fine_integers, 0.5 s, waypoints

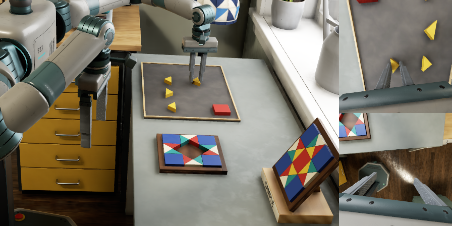R 380 -351 228, 0 0 -100, 0 -100 0, 128. L 567 454 29, 0 0 -100, -95 -32 0, 27. Camera 706 -1547 967, -10 87 -48, 98 16 8
38042,-35096,22760,31409,-21,-43,12800,56721,45401,2933,25508,-18322,61,2666

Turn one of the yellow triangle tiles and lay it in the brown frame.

38039,-35099,22760,31418,-20,-26,12800,56847,44822,4305,25612,-18149,34,2155
